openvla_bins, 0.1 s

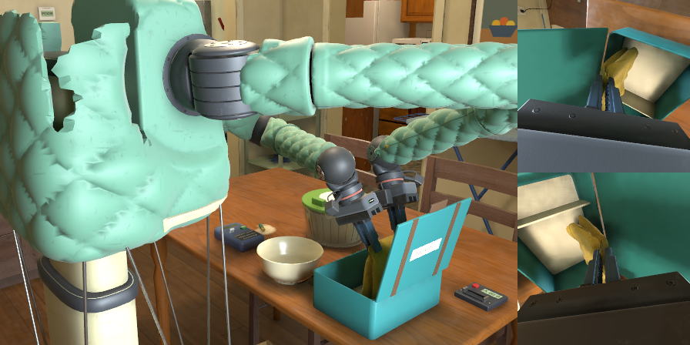R 345 153 1293, 15 97 -19, 57 -24 -78, 6. L 265 172 1233, 42 91 1, -52 23 82, 7. Base. Camera 720, -1 -96 -28

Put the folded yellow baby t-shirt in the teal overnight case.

128 133 129 128 128 128 10 129 133 129 128 128 128 11 128 128 128
